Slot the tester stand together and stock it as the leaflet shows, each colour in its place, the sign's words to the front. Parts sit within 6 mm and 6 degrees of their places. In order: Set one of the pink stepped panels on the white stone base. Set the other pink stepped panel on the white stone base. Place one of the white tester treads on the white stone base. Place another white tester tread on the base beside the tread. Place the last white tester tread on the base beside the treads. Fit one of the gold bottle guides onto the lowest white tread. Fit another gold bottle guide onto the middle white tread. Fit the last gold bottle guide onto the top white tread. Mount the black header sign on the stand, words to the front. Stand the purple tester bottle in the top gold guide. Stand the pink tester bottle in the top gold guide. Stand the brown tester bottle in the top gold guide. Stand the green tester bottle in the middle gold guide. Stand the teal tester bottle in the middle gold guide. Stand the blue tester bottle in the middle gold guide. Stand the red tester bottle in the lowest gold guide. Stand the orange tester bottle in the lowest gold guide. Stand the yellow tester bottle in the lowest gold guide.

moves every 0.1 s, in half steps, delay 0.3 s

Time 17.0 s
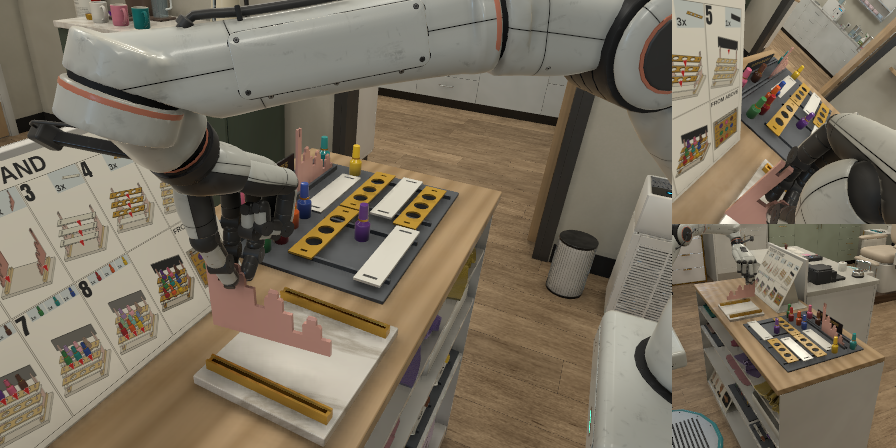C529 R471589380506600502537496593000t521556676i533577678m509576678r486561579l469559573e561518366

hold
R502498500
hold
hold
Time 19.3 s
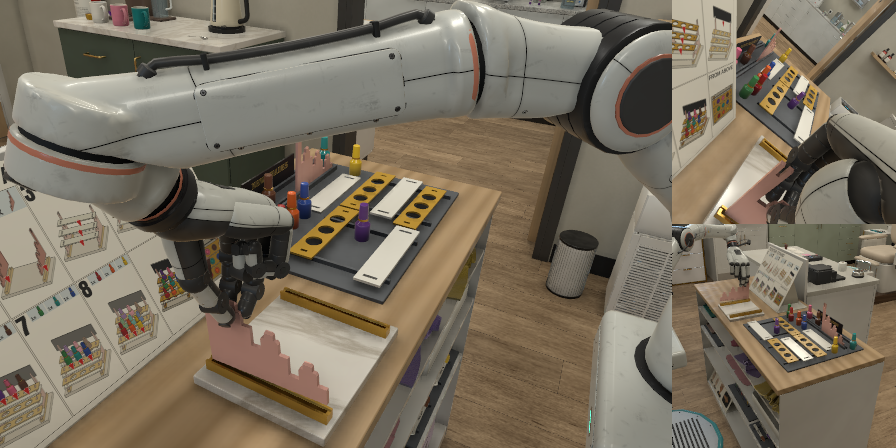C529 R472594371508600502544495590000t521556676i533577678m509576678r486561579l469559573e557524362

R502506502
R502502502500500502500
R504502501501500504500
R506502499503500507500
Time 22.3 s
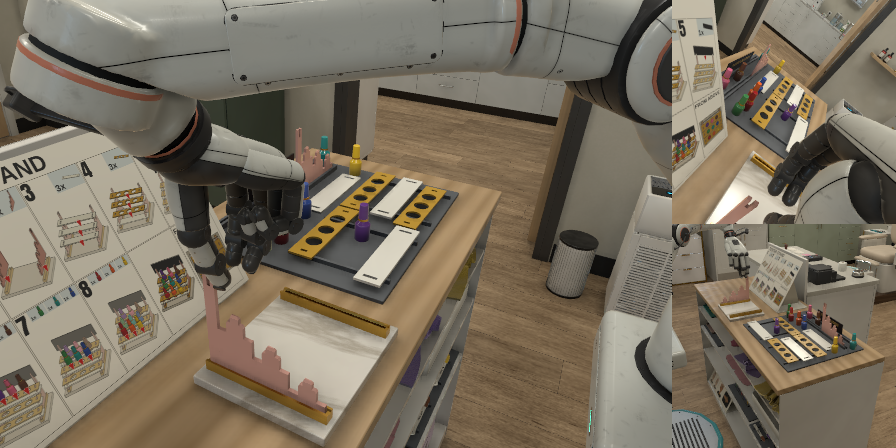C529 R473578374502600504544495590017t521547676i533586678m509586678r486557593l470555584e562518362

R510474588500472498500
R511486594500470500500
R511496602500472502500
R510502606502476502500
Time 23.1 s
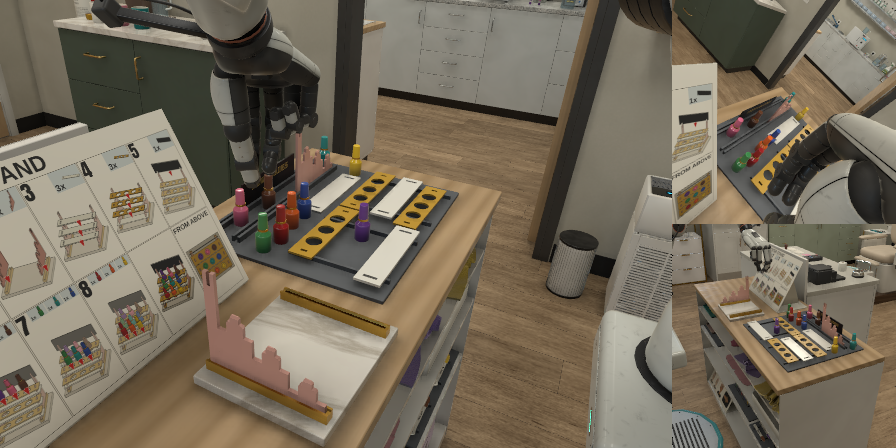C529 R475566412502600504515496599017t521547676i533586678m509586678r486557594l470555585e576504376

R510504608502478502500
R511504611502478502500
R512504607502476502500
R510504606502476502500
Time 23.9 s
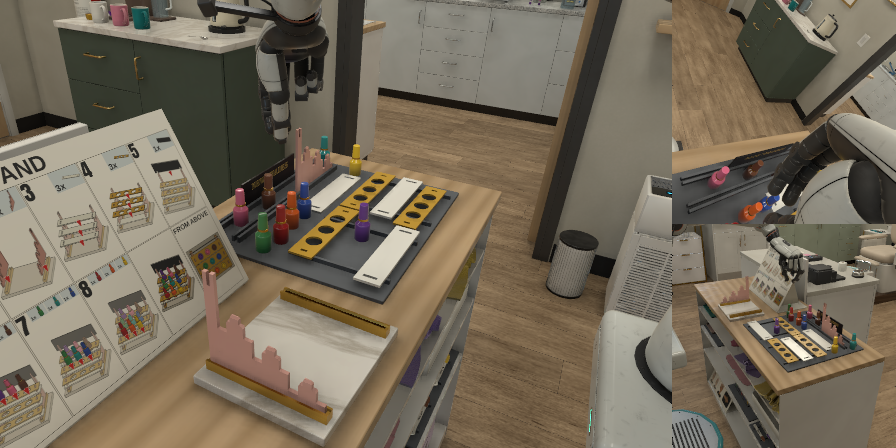C529 R478569459501600503479498598017t521547676i533586678m509586678r486557594l470555585e586499390

R510506606501476504500
R512506609502476502500
R510506608502478502500
R511506604501478504500
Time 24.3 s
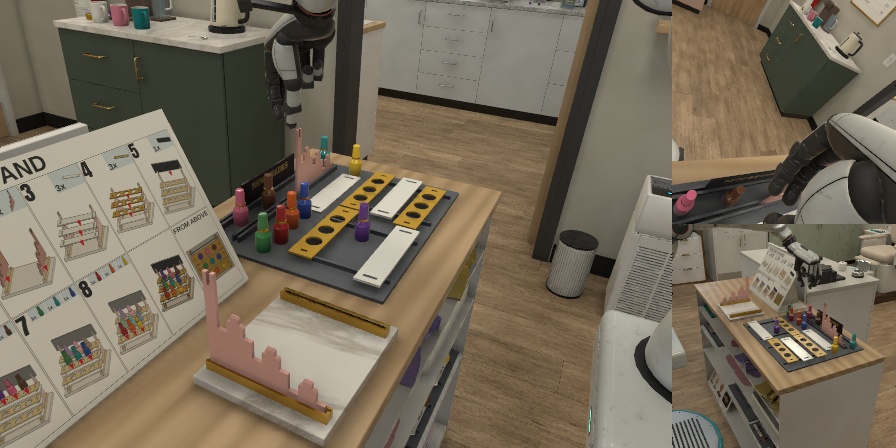C529 R479570482500600502462498593017t521547676i533586678m509586678r486557594l470555585e586502399

R510508598501476504500
R512512578500472502500
R516518550500468502500
R517522528501464504500
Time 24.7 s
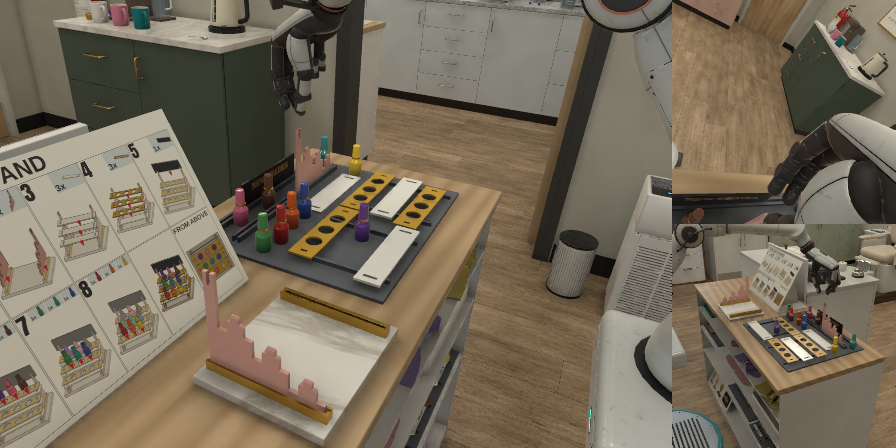C529 R481572505500600501446499584017t521547676i533586678m509586678r486557594l470555585e583508412

R516522512499464504500
R515526505500464502500
R514526503500464502500
R512534501498470502500
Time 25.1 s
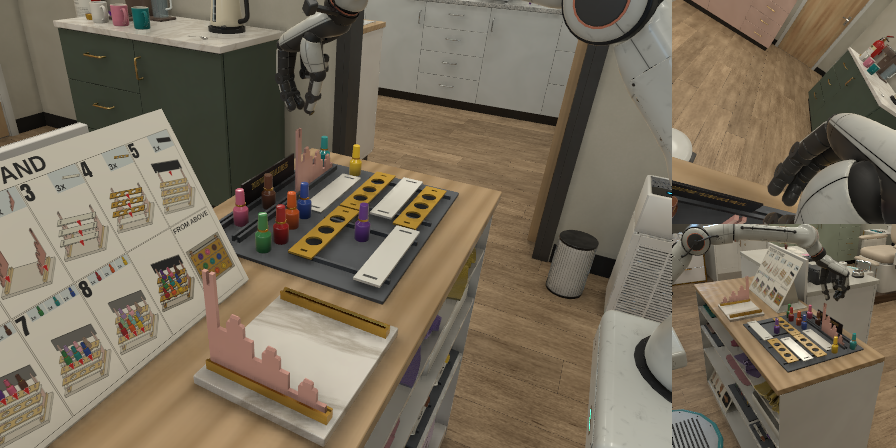C529 R484576515500600501427499568017t521547676i533586678m509586678r486557594l470555585e584513421

R512548501498480502500
R509560498498488502500
R504560499
R502544498
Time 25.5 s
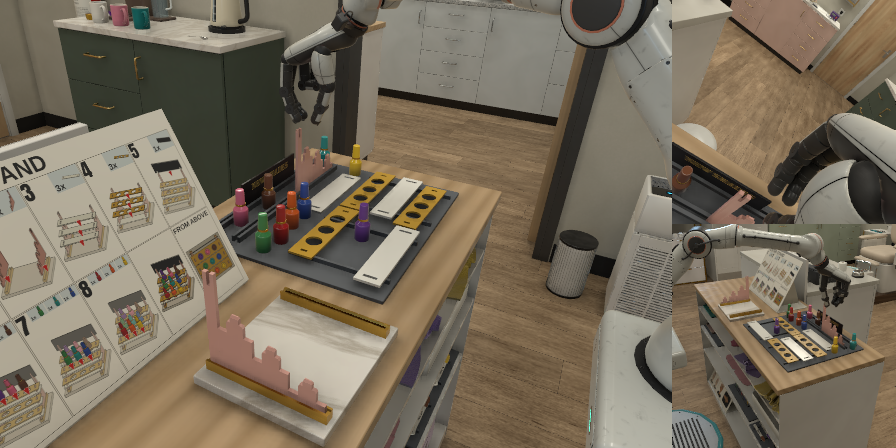C529 R487582516499600501412499548017t521547676i533586678m509586678r486557594l470555585e585515425

hold
hold
R500496498
hold
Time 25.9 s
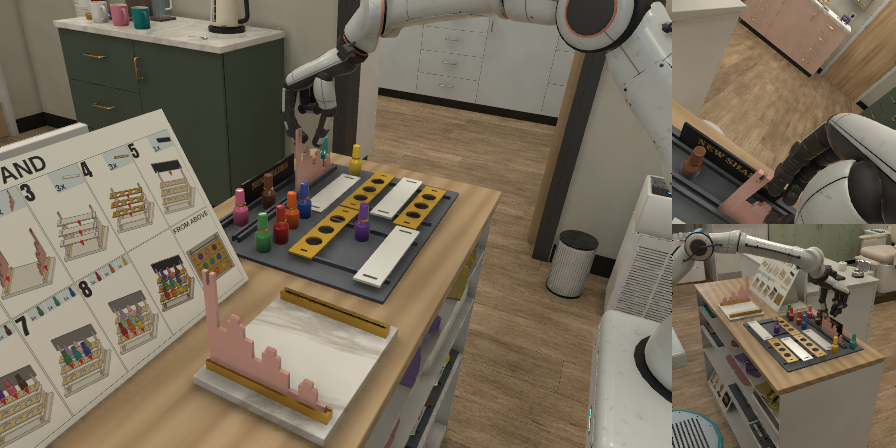C529 R487594516499600500411499545017t521547676i533586678m509586678r486557594l470555585e585517427

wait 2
R501498496
hold
R501498496
hold
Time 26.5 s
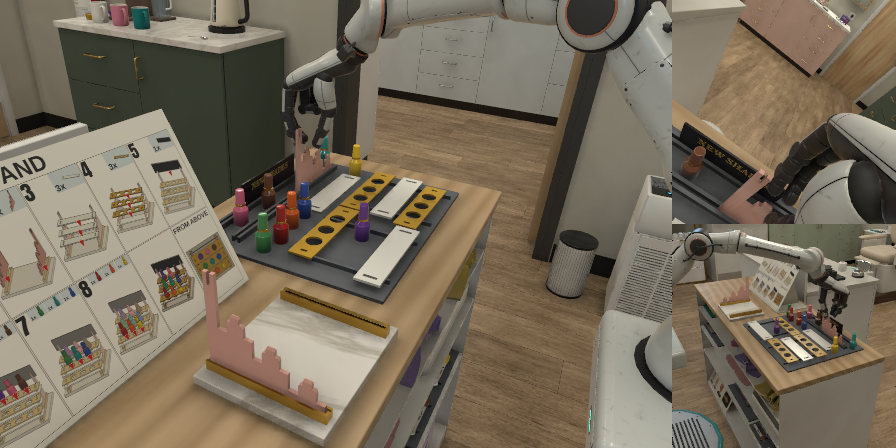C529 R487594516499600500411499545017t521547676i533586678m509586678r486557594l470555585e585516427

R500496498
R500498498
R500510498
R500526498
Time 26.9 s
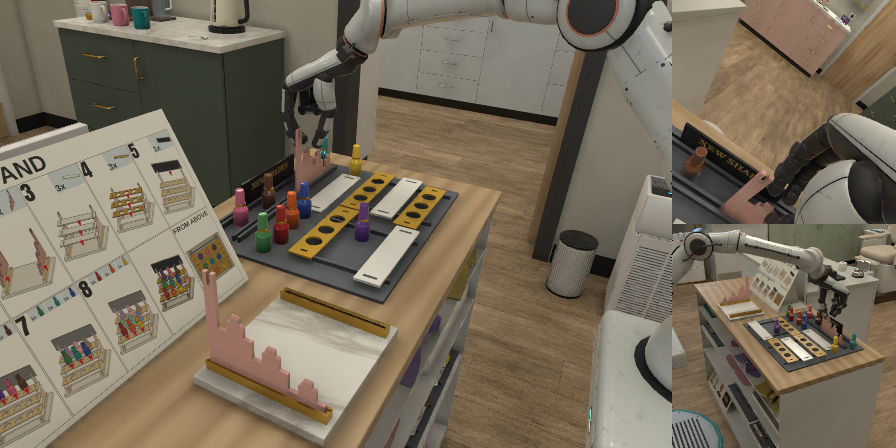C529 R487594516499600500411499545017t521547676i533586678m509586678r486557594l470555585e585516427

R500534498
R500534498
R500532498
R498528498
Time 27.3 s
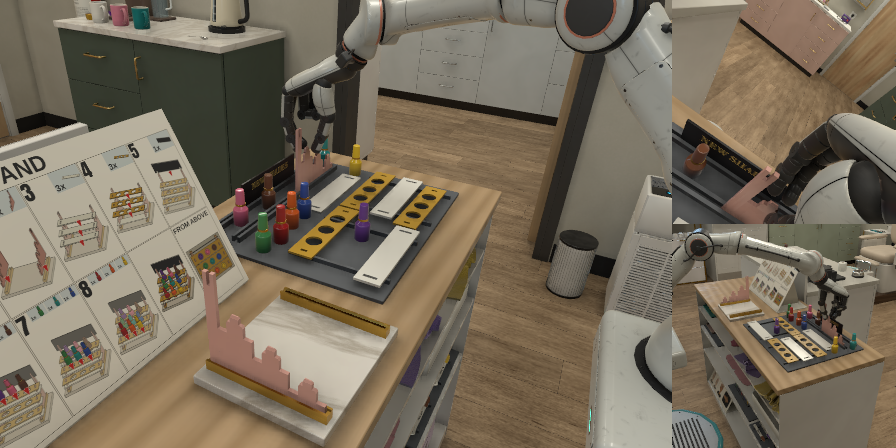C529 R487598516499600500411499545017t521547676i533586678m509586678r486557594l470555585e585517427

R500516498
hold
hold
Rt500502500i500497500m500498500
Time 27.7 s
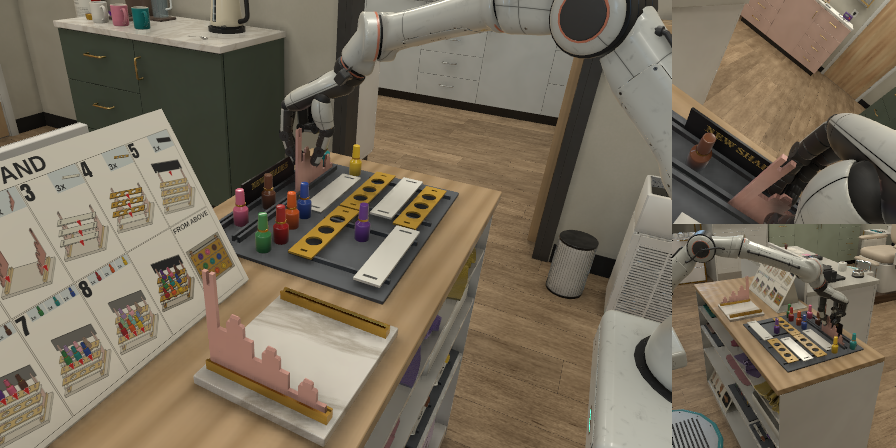C529 R486605516499600500411499545017t521547676i533586678m509586678r486557594l470555585e584518428

Rt500505500i500495500m500495500
Ri500495500m500495500
Rt500504500i500494500m500495500
Rt500504500i500494500m500495500
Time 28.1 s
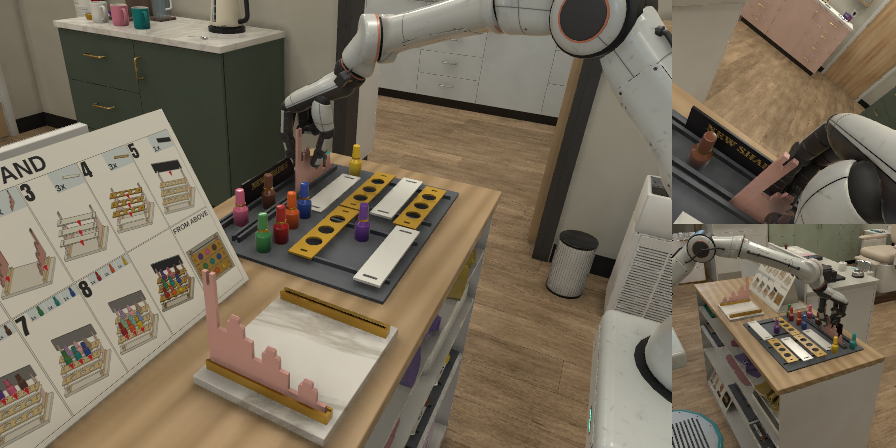C529 R486605516499600500411499545016t521548676i533585678m509585678r486557594l470555585e584518428

Rt500504500i500494500m500495500
Rt500504500i500495500m500494500
Rt500504499i500497499m500498499
Rt501513495i499494497m499495497r500501497l501501497
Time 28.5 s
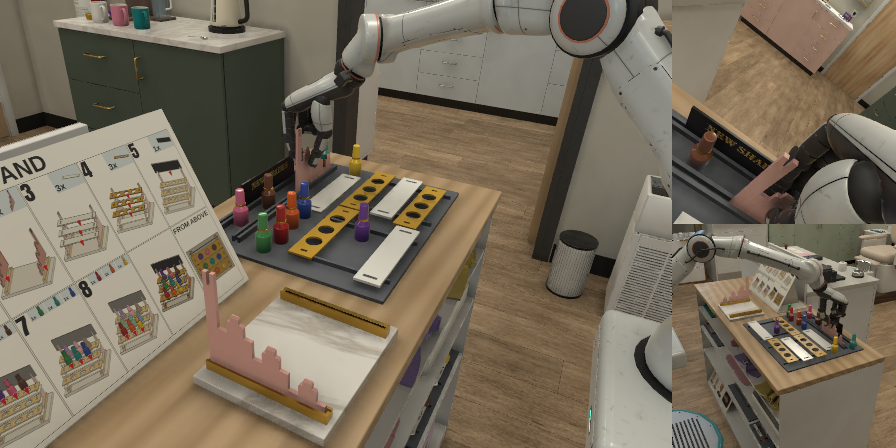C529 R486605516499600500411499545004t521553677i533578679m509578678r486557594l470555585e584518428

Rt503523491i498490495m499492494r500500496l501501496
Rt503524490i497488495m499490494r500500496
Rt503524491i497487495m499489494r500500496l501501496
Rm499489495r500500496
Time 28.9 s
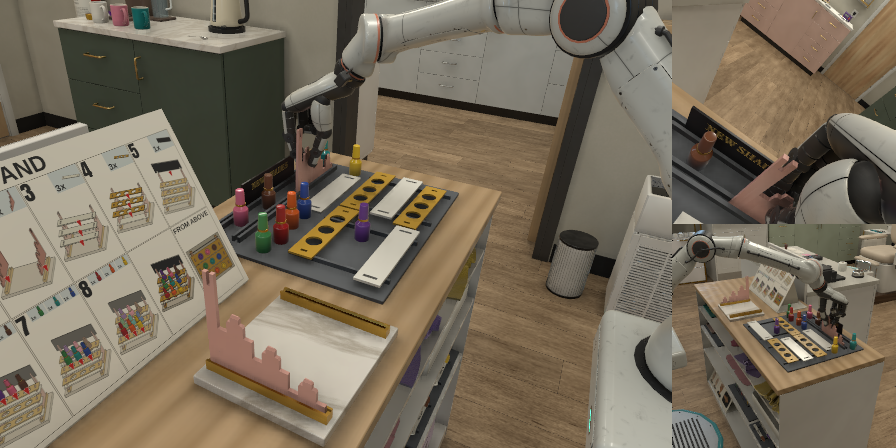C529 R486605516499600500411499545001t521554676i534576678m509577678r486557592l470556583e584518428

Rr500501496l501501497
Rr500501496l500500497
R500494498
R500470498r499501496l500501497
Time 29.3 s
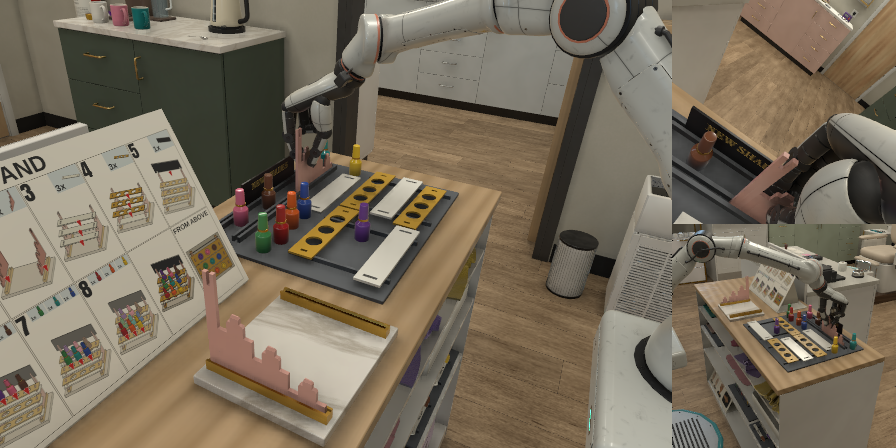C529 R486605516499600500411499545000t521556676i534576678m509576677r486557587l470557578e584518428

R501438494
R500420480r499501497l500501497
R498422463500502500500
R495440454500516498500r500502498l500501498
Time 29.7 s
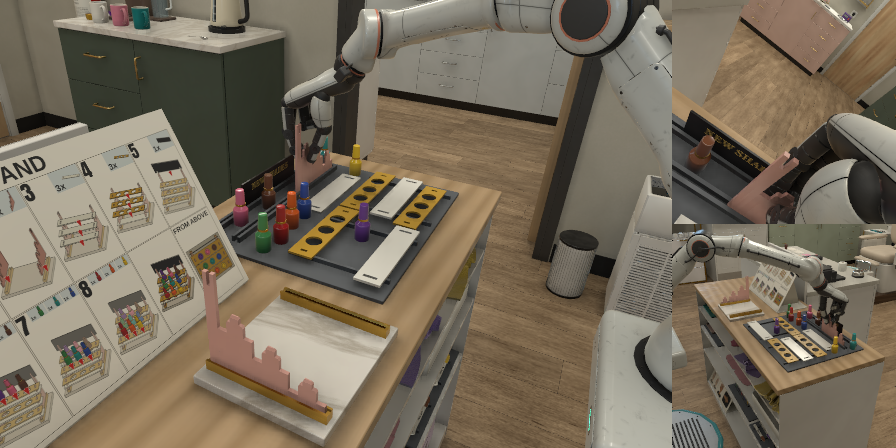C529 R486601516499600500411499545000t521555676i534576678m509576678r486558583l470558575e584518428

R496464452500530498500
R494480441502536498500
R493484429503536496500
R492484421503536496500
